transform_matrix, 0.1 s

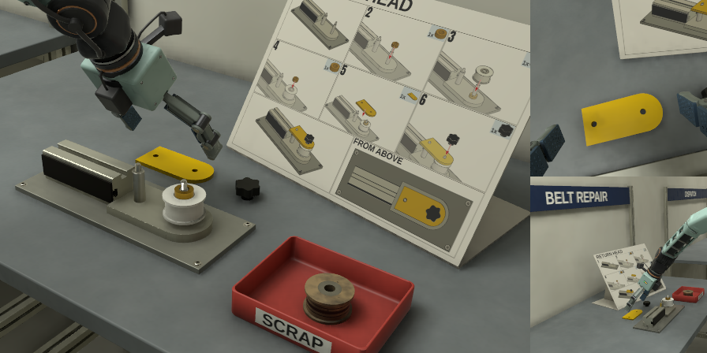R 597 70 52, 55 2 -83, 4 -100 0, 138. Camera -69 -547 504, 72 49 -49, 58 -81 5
matrix: 0.834 0.042 0.550 0.597 0.035 -0.999 0.024 0.070 0.550 -0.001 -0.835 0.052; gripper: 0.138

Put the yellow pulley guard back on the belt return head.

matrix: 0.834 0.042 0.550 0.599 0.034 -0.999 0.024 0.070 0.551 -0.001 -0.835 0.047
